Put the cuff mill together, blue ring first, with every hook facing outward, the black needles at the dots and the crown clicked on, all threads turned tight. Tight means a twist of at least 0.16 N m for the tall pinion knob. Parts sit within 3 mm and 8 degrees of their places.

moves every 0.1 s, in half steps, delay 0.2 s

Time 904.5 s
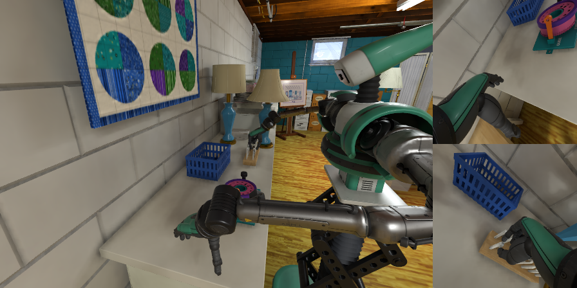C520 R557609537500600500404500528007t515530624i515562626m506543574r490540566l479539559e664548545 L492603344500600500556500417096t515517620i521389622m504388623r488388618l472391599e583543301

hold
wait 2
R500500500t500505500i500495500
hold
Rt501505500i501494500
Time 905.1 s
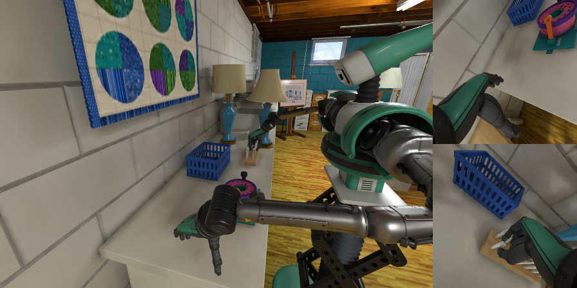C520 R557610537500600500404500528007t515531624i515562626m506543574r490540566l479539559e664548545 L492603344500600500556500417096t515517620i521389622m504388623r488388618l472391599e583543301

Rt500501500
Rt501504499i501494498
Rt501509497i501490496m500500497r500500497l500500498
Rt502513495i502488495l501500497
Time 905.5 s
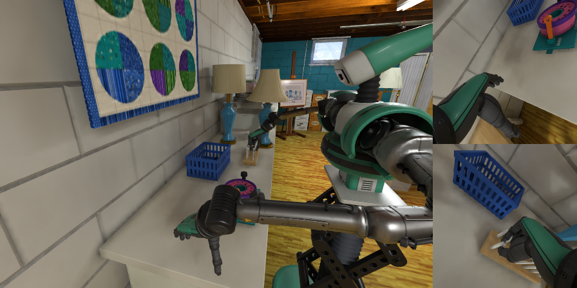C520 R557610537500600500404500528002t515533625i516557626m506543574r490540566l479539559e664548545 L492603344500600500556500417096t515517620i521389622m504388623r488388618l472391599e583543301

Rt501513496i502489496m500500497r500500497
Rt501513496i502489496m500500497r500500497l501501497
Rm500500497r500500497
Rm500500497r500500497l500500498
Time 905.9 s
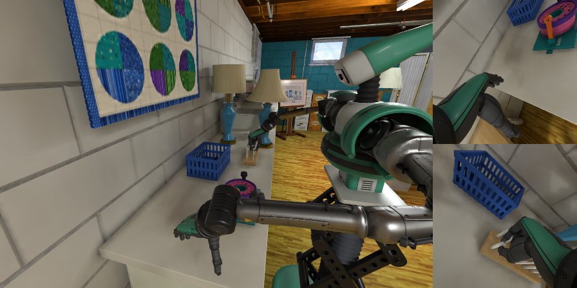C520 R557610537500600500404500528000t515535624i516556625m506543571r490540563l479539556e664548545 L492603344500600500556500417096t515517620i521389622m504388623r488388618l472391599e583543301

Rm500500497r500500497l500500498
R500490500
R500472500m500500497r500501498l500501498
R499456498
